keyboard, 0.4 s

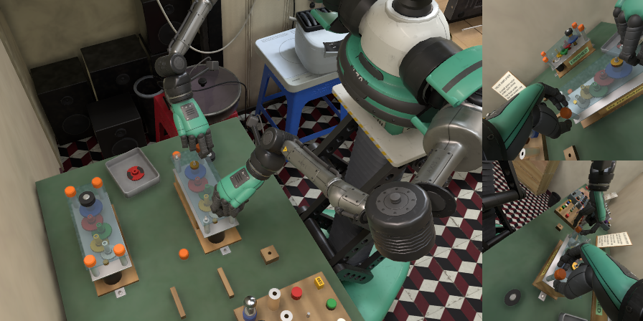R -107 942 822, 0 100 0, 47 0 -88, 27, tips 15 26 124, 23 68 125, 6 68 125, -10 40 66, -21 39 59. L -22 942 635, 0 100 1, 92 -1 39, 27, tips 15 -26 124, 24 -68 125, 6 -68 125, -10 -41 65, -22 -40 59. Base. Camera 1085, 0 77 63, 100 0 0

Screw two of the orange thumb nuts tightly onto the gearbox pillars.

R> a1 s1 q38 x3 thumb 0 2 0 index 0 -2 0 middle 0 -2 0 little 0 0 1 L> a2 q38 x3 thumb 0 -2 0 index 0 2 0 middle 0 2 0 little -1 1 2
